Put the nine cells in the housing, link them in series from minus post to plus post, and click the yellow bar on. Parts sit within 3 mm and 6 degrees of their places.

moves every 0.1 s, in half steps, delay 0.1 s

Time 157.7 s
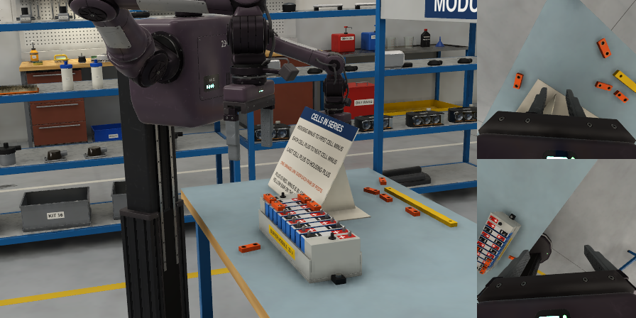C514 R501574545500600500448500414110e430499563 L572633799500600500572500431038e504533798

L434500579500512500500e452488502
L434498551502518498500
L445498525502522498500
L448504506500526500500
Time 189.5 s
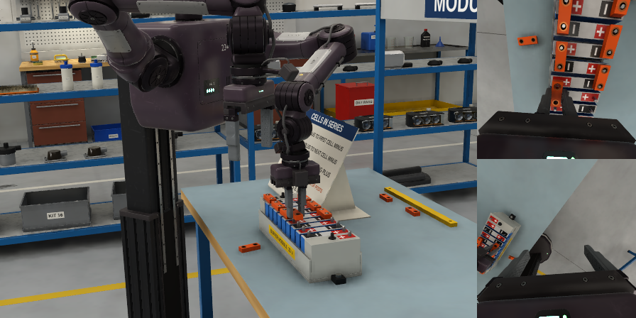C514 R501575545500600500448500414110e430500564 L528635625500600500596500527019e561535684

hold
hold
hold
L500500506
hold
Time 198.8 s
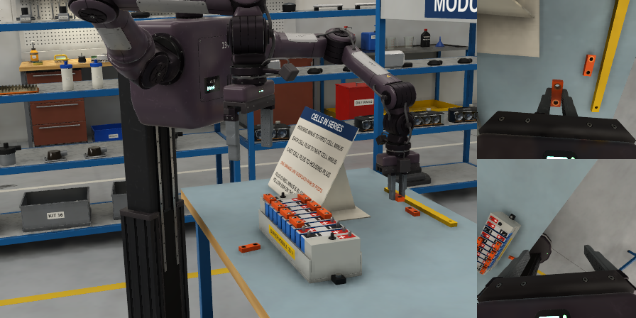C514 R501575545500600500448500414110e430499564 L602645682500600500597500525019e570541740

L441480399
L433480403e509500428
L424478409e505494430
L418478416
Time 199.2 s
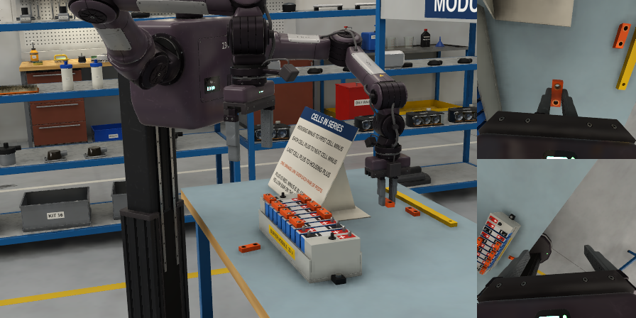C514 R501575545500600500448500414110e429499564 L588640659501600500597499526019e572541725

L416482418500498502500
L414482418
L414480420e488496420
L414480420e484478409
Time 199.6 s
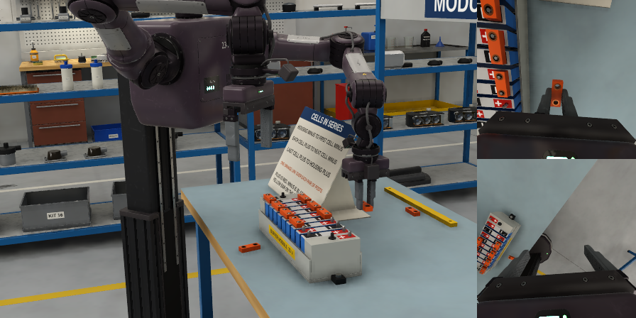C514 R501575545500600500448500414110e430499564 L567636638500600500596500527019e571541710

L418482424e476466409
L425484433e472476419
L446492450e477494441
L465502470500498500500
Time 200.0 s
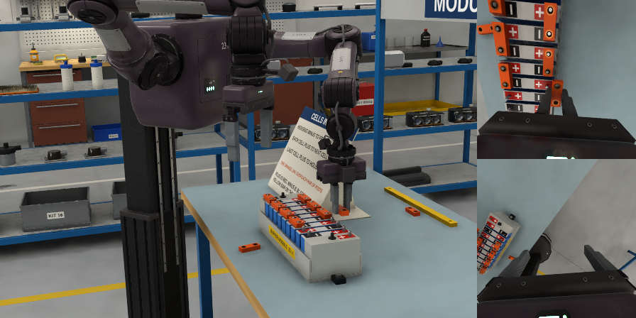C514 R501575544500600500448500414110e430499564 L554634625500600500596500527019e565536693

L483506489
hold
L500500502
hold
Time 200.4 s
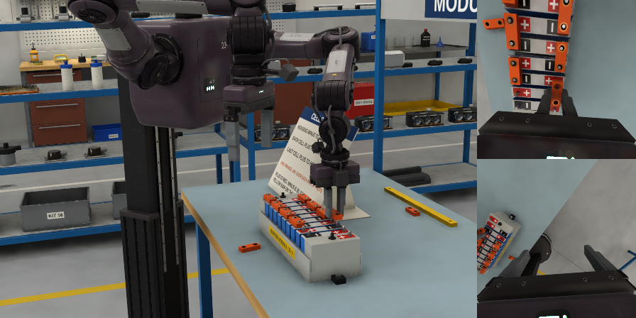C514 R502575545500600500448500414110e430499564 L552635623500600500596500528019e564538690

hold
hold
hold
hold
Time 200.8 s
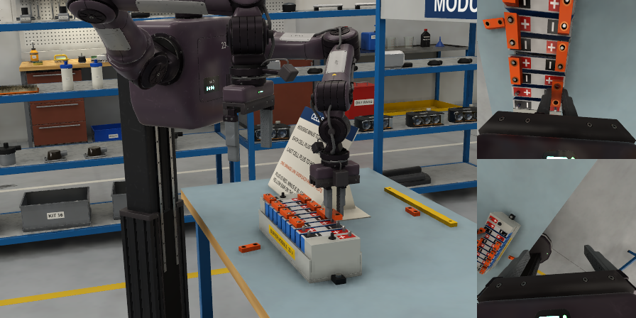C514 R501575545500600500448500414110e430499564 L551635623500600501596500528019e564538690

L500498506
L502498508
hold
hold
hold
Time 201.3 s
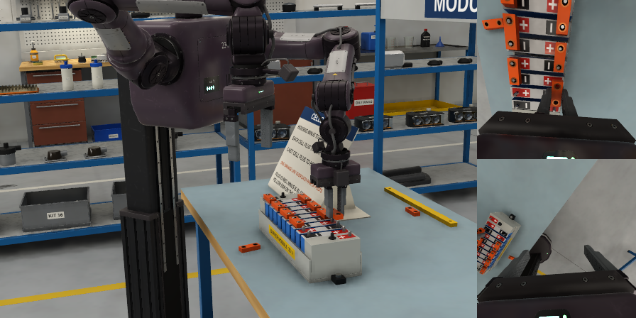C514 R501575545500600500448500414110e430499564 L552635624500600500596500528019e564538691

L498504502
L500508500500502500500
L500512500
L500516502
L500518504
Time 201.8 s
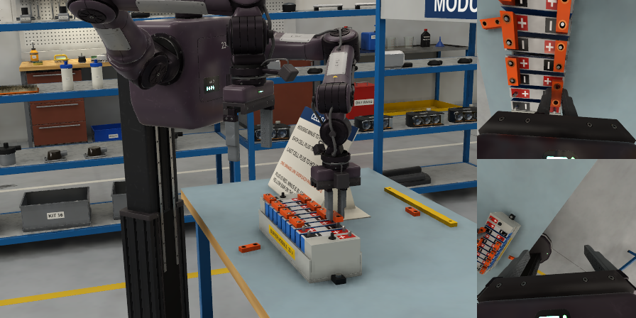C514 R501575545500600500448500414110e430499564 L552637623500600501596500527019e564539690

L498516504
L498510502
hold
hold
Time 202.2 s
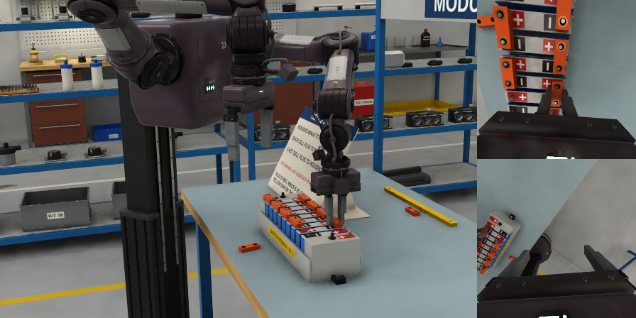C514 R501575545500600500448500414110e430499564 L552640623500600500596500527019e564540689

hold
L500502502500500500512
hold
hold
hold
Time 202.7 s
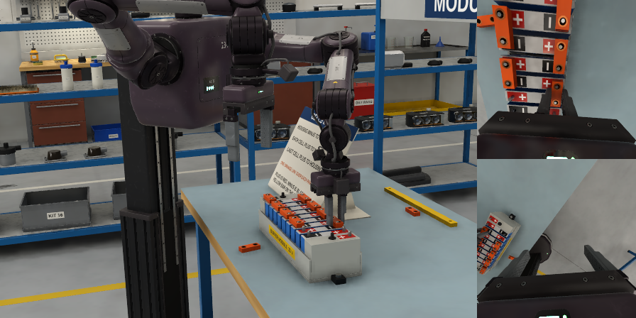C514 R501575545500600500448500414110e430499564 L553640623501600500596499527030e564540689

L496502502
hold
L494498502
L494478502
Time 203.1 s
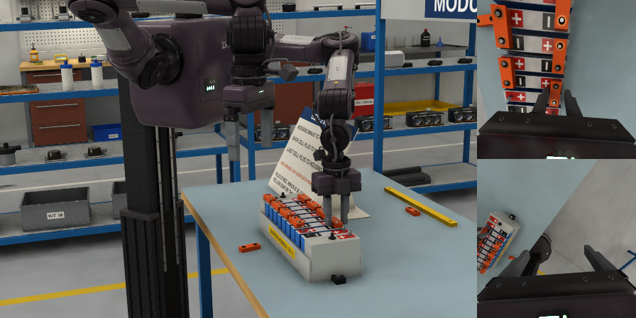C514 R501575545500600500448500414110e430499564 L552640623500600501596500527031e564540689

L496454504498500500500
L496446506e502456506
L486454511500504500507e496452496
L453466520500526500500e496462498
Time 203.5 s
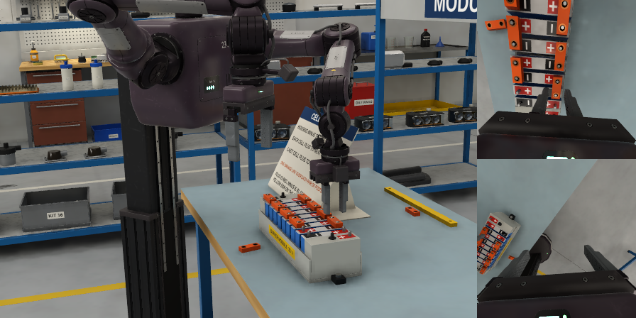C514 R501575545500600500448500414110e430499563 L551630624501600500597500526031e564532691

L417476534500548500500e498474502
L398486543500562500500e496482496
L390498545500568500500e489490482
L392514545500570500500e487498475
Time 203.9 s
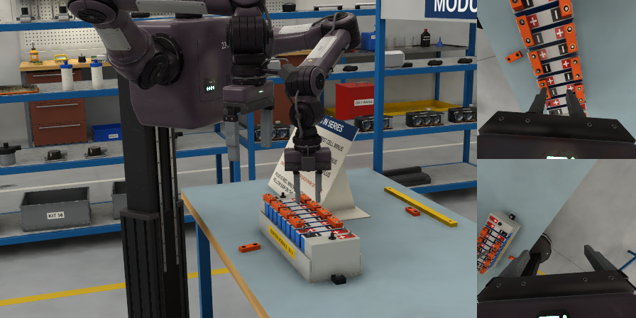C514 R501575545500600500448500414110e430499564 L530627631501600499598499482038e563528690

L394530545500570502500
L402550541502570502500
L414568536502570500500
L429576529500564500500
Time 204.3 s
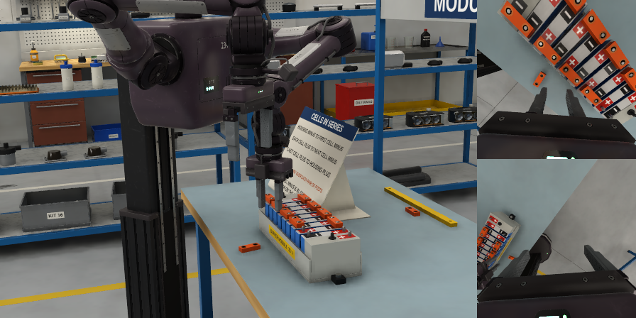C514 R501575545500600500448500414110e430499564 L506640641500600500570500429038e558533680

L447576524498556502500e472538459
L465562518498544502500
L476542511498530500500
L486522507500516500500
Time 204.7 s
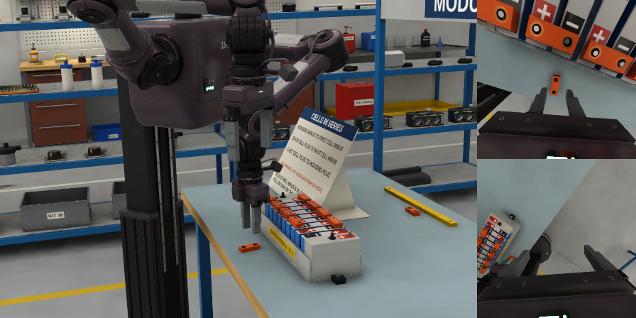C514 R501575545500600500448500414110e430499564 L500652643500600500548500412038e553540673

L494506504500506500500
L498500504
hold
hold
L500516502
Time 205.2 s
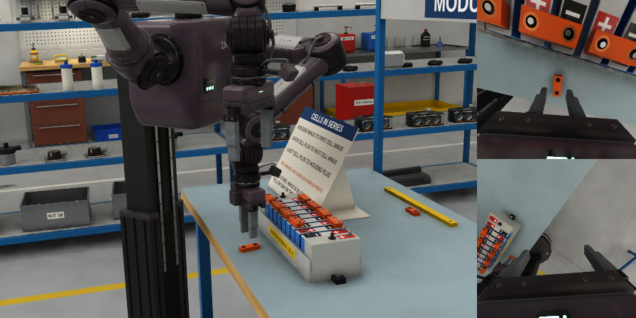C514 R501575545500600500448500414110e430499564 L499653644500600500545500411038e552540673

L500532500e500532502
L500540500e498550506
L500540500e496544504
L500528502e498528504
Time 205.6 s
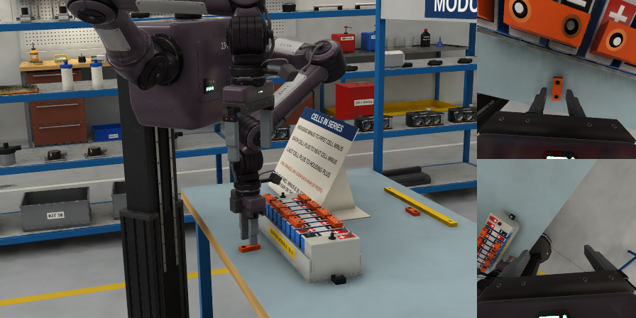C514 R501575545500600500448500414110e430499564 L499660643500600500545500411038e552549673

L498512502e500522506
Le502512506
L500500502
hold
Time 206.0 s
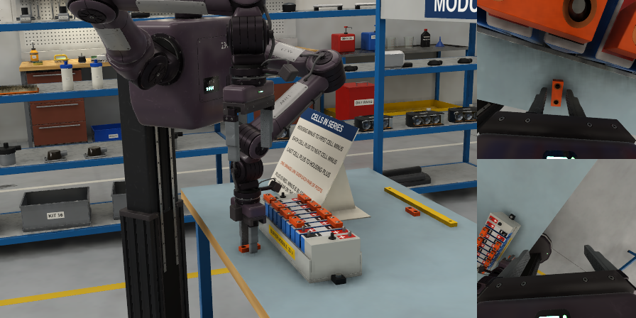C514 R501575545500600500448500414110e430499564 L499663643500600500545500411038e552552674

L500500504500500500462
hold
hold
L498498502
hold
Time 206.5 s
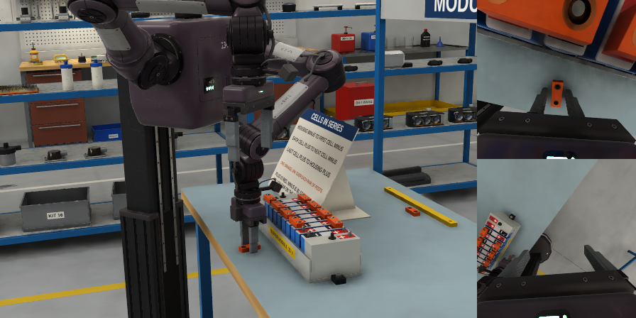C514 R501575545500600500448500414110e430499564 L499663643500600500545500411021e552552674

hold
hold
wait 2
L504464498500498500500
L512430491500490500500
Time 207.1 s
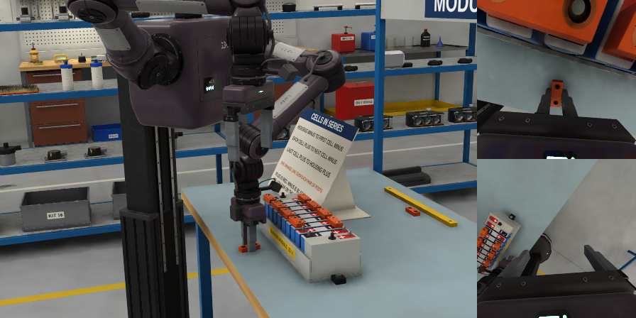C514 R501575545500600500448500414110e430499564 L499660643500600500546500411019e553550675

L529418475500464500500
L544418458500436500500
L554420449500424500500e515466515
L556422447502422500500e511468512
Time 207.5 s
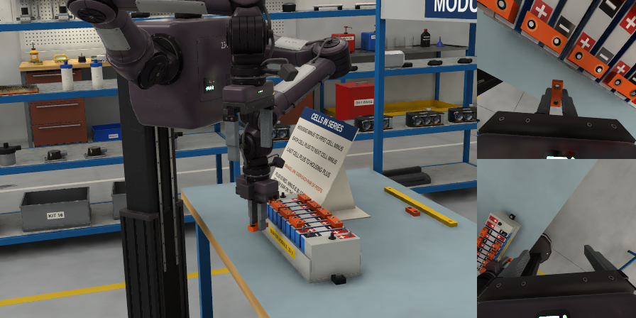C514 R501575545500600500448500414110e430499564 L508642634500600500578500437019e557541679

L557426443502422500500e504452504
L561434441500422500500e492432492
L565454437500424498500e487454487
L567474433500426498500e483478481
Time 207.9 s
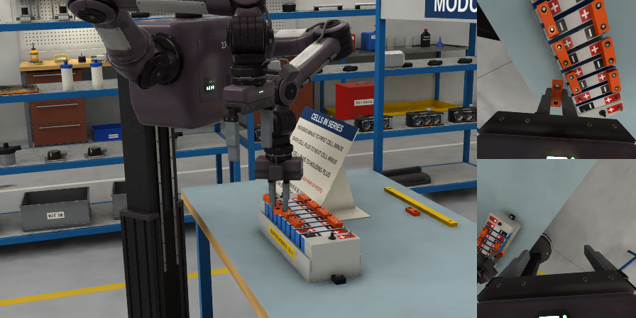C514 R501575545500600500448500414110e430499563 L522628620500600501600500492019e557531679

L559498441498438500500e481490479
L548514456498454500500
L529530475498476500500
L512538491
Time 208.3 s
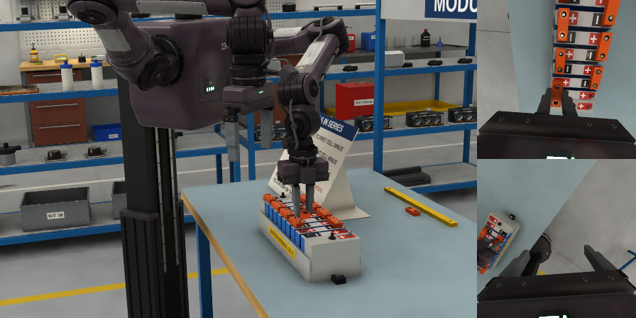C514 R501575544500600500448500414110e430499564 L532631610499600500596501528019e554532675

L504528500500500498500
L500510502
hold
L498500504
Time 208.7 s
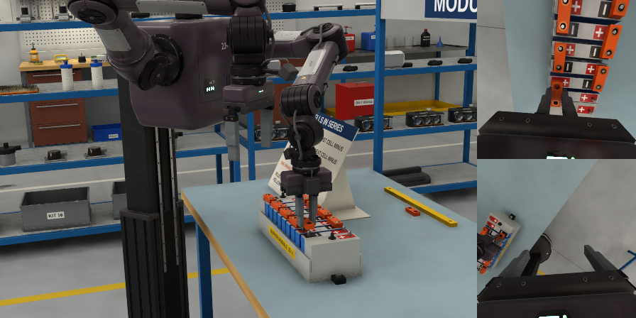C514 R501575545500600500448500414110e430499564 L533635609500600500596500528019e553534674

hold
hold
L500504502498498500500
L498510500498496500500
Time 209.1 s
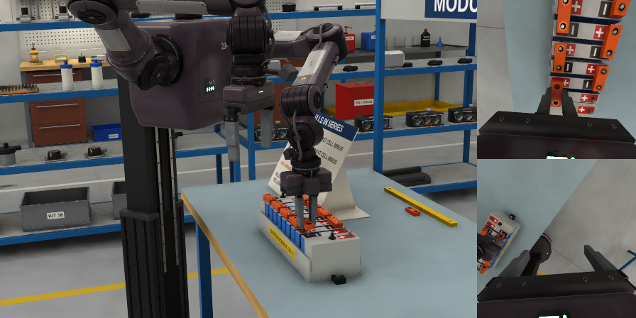C514 R501575545500600500448500414110e430499564 L533635609500600500596500528019e553535674

L498512500
L498514502
L500514502
L500512504500500500500
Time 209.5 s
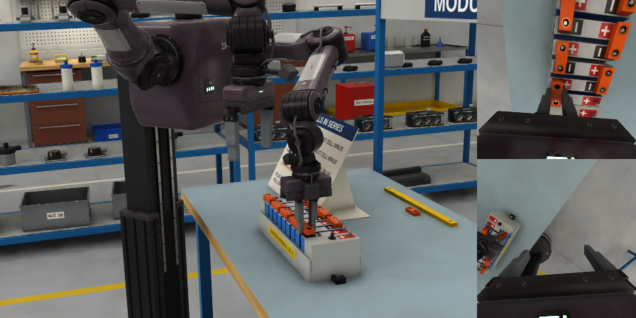C514 R501575545500600500448500414110e430499564 L533639609500600500596500529019e553537673

L498506504
L498502504
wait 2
L498502504500500500512
hold
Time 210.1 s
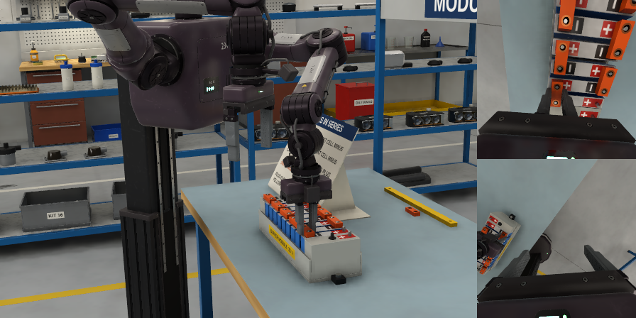C514 R501575545500600500448500414110e430499564 L533639609500600500596500529019e552537673

hold
hold
hold
hold
L500488504
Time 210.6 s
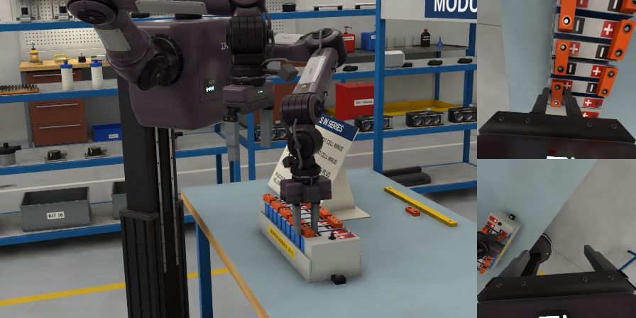C514 R501575545500600500448500414110e430499564 L533640609500600500596500529031e552538673

L500464504
L502448504e504466506
L504450508
L521460523
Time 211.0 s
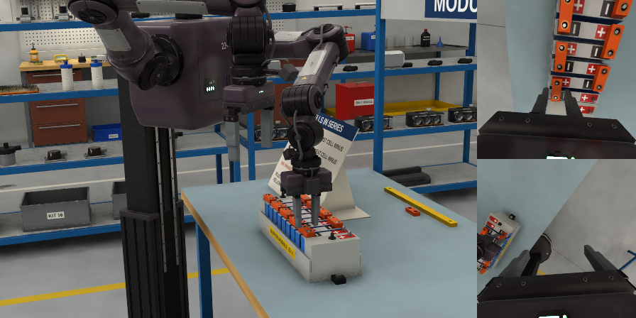C514 R501575545500600500448500414110e430499564 L534632609500600500596500529031e554532675

L550470548
L575480569
L586496580500502500500e544484576
L588508582e538486576
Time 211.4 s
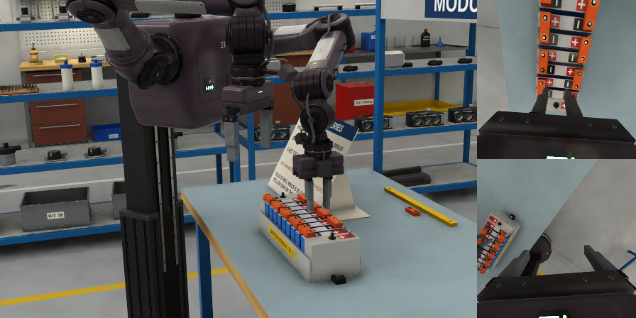C514 R501575545500600500448500414110e430499564 L546627620500600500596500529031e563527689

L586514580
L586520578500502500500
L584526578
L584526580e517508565
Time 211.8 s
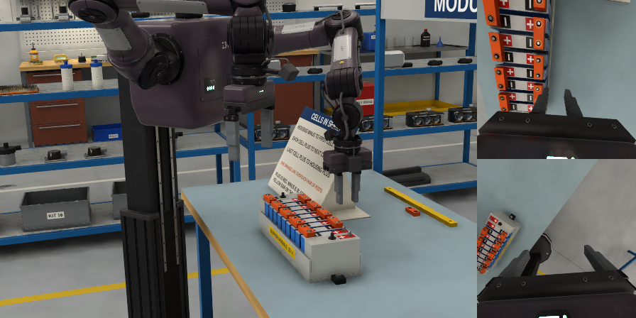C514 R501575545500600500448500414110e429499564 L568631639500600500596500528031e569528706

L582526584e511502558
L580528586500502500500
L576526589
L572528593
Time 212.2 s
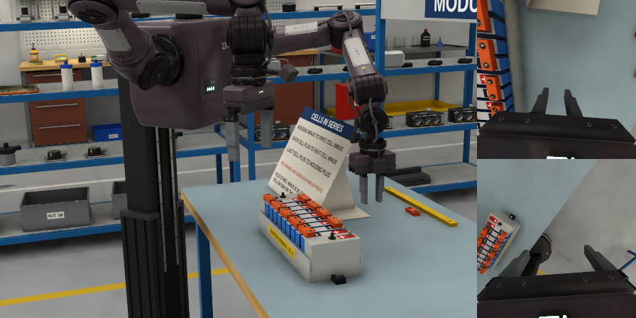C514 R501575545500600500448500414110e429500564 L586638658500600500596501527031e571529721

L568528593e503526560
L566526595500502498500e499528560
L566528595e496532554
L566528595e496526544
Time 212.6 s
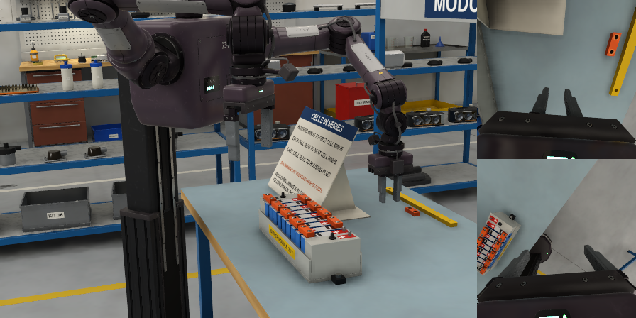C514 R501575545500600500448500414110e429500564 L599643676500600500597500526031e571535735

L566526595500500500500e496526534
L564526591500502500500e497528524
L558524583e499524514
L547518568e496524508
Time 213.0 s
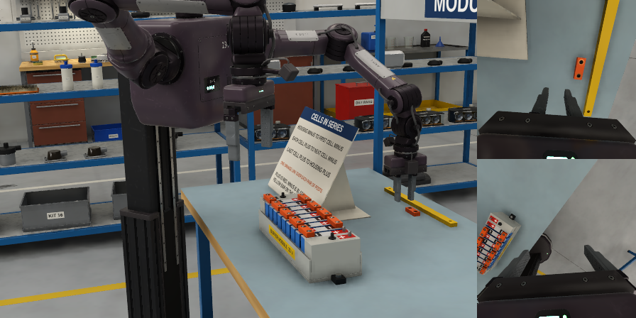C514 R501575545500600500448500414110e430499564 L614650696499600499597501525031e570540742

L534512548e498522502
L519506531e500512496
L507502516e502508494
hold
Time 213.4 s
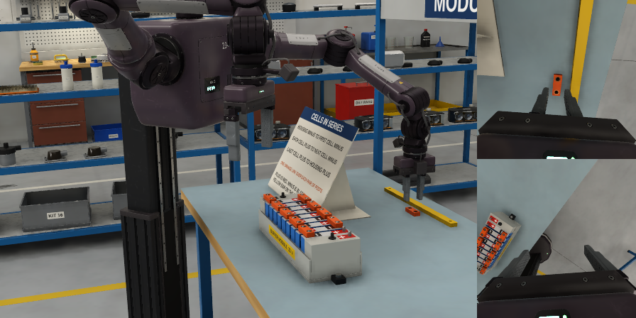C514 R502574545500600500448500414110e430499564 L621652706500600499597501525031e569542743

hold
hold
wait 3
L496498500
L496498498
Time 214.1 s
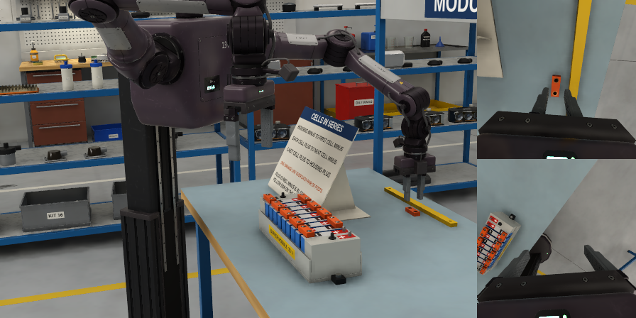C514 R501575545500600500448500414110e430499563 L621652706500600500597500525031e569542743

hold
hold
hold
L496514498500502500500
L496532498
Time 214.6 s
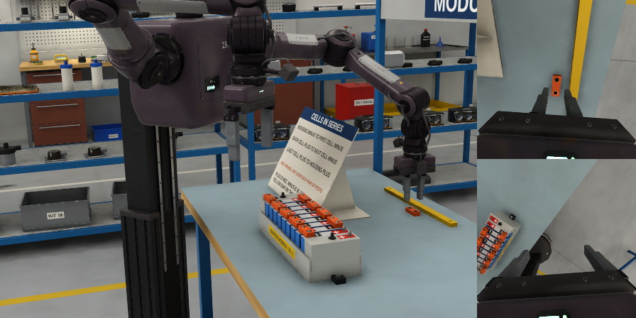C514 R501575545500600500448500414110e430499564 L621654705500600500597500524031e569543743

L496542498
L498542498
L498528500
L498510500
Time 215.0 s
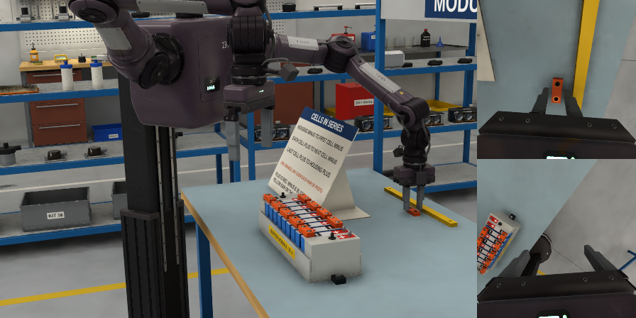C514 R502575545500600500448500414110e430499564 L621662705499600500597501524031e570548739

L498500500
L496500502
L496500502502500498469
hold
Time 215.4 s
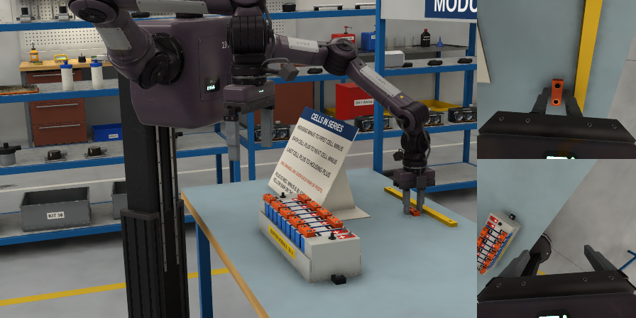C514 R501575545500600500448500414110e429499564 L621663705500600500597500524031e570549739

L498498500500500500500
hold
hold
hold
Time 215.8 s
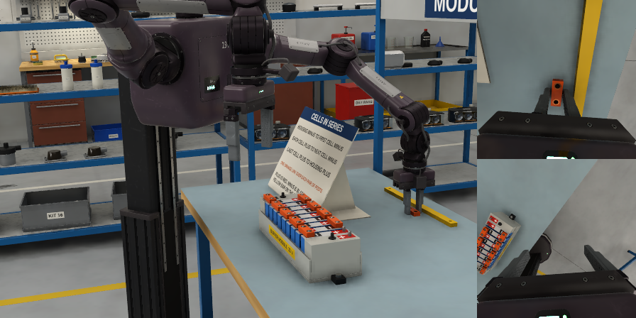C514 R502575545500600500448500414110e430499564 L621663705500600500597500524019e570549739

hold
hold
L492464492
L483434479
